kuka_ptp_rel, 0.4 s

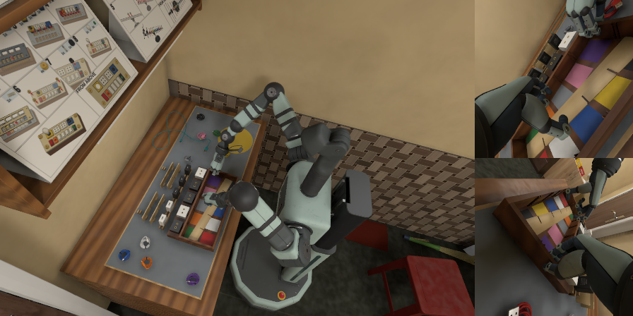R joints 135 41 14 117 0 -19 -108, 440 -180 43, 16 0 -99, 8 100 1, 2, tips 12 31 104, 19 45 105, 6 45 105, -9 36 47. L joints 138 -5 45 129 36 22 17, 408 6 64, 1 0 -100, -96 27 -1, 32, tips 13 -9 92, 13 -70 93, 5 -37 62, -8 -34 55. Torso joints 639. Base. Camera 292 559 1224, 4 -59 -81, -97 -21 10

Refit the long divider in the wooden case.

R: PTP_REL {A1 0.06, A2 0.02, A3 -0.02, A4 0.09, A5 0.02, A6 0.05, A7 -0.01}
R: GRIP(0.0)
L: PTP_REL {A1 -6.30, A2 -3.34, A3 -3.27, A4 -2.21, A5 -0.37, A6 5.29, A7 0.86}
